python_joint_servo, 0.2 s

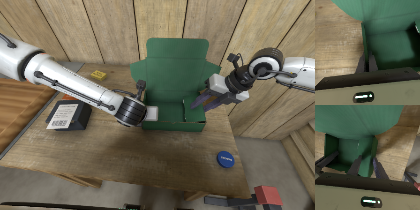R joints 90 52 -95 108 -90 61 -123, 490 -145 73, 20 36 -91, 1 -93 -36, 45. L joints 102 21 -124 119 48 -68 114, 480 84 20, 57 0 -82, 1 -100 0, 9. Torso joints 315. Base. Camera 145 5 480, 65 4 -76, 6 -100 0
right.servo_j([1.565, 0.908, -1.664, 1.885, -1.566, 1.059, -2.142])
right.gripper.move(0.045)
left.servo_j([1.782, 0.373, -2.172, 2.083, 0.833, -1.183, 1.986])
left.gripper.move(0.009)
torso.move(0.315)
base.move(0.000, 0.000, 0.000)

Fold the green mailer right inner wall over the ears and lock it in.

right.servo_j([1.600, 0.854, -1.723, 1.974, -1.785, 1.110, -1.939])
right.gripper.move(0.041)
left.servo_j([1.765, 0.370, -2.183, 2.061, 0.853, -1.159, 1.965])
left.gripper.move(0.000)
torso.move(0.314)
